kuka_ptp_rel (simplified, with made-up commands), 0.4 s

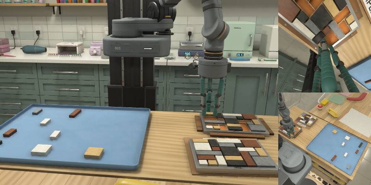R joints -91 56 49 113 -5 20 -60, 341 355 33, 1 0 -100, 100 0 1, 31. Torso joints 863. Base. Camera 1324 215 406, -95 -12 -30, -12 99 0

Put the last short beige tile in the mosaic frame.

PTP_REL {A1 0.03, A2 -0.01, A3 -0.26, A4 0.12, A5 -0.05, A6 0.15, A7 -0.03}
GRIP(45.6)
